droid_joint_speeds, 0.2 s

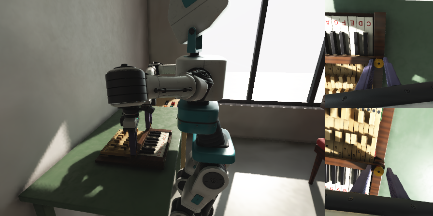R joints 86 21 -95 120 -96 87 -83, 315 -36 82, 0 0 -100, 5 -100 0, 44. L joints 113 62 -124 137 -93 72 84, 308 237 84, 0 0 -100, -19 98 -1, 27. Torso joints 356. Base. Camera 48 871 525, 19 -92 -34, -98 -20 -1

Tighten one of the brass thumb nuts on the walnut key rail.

[0.00, 0.00, 0.00, 0.00, 0.00, 0.00, 0.00, 0.85, -0.02, 0.01, 0.02, 0.00, -0.01, 0.01, 0.00, 0.87, 0.002, 0.000, 0.000, 0.00]
